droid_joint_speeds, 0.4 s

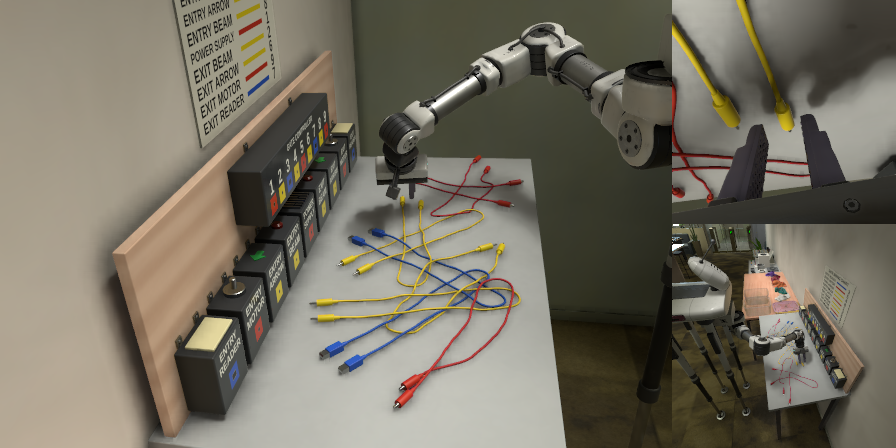R joints 67 103 -106 111 71 -90 127, 702 -228 33, 6 -53 -85, 99 14 -2, 28. Torso joints 633. Base. Camera 516 1052 643, 24 -85 -47, -97 -23 -8

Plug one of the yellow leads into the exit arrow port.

[-0.01, -0.06, -0.05, -0.03, -0.07, 0.03, 0.02, 0.74, 0.000, 0.000, 0.000, 0.000]
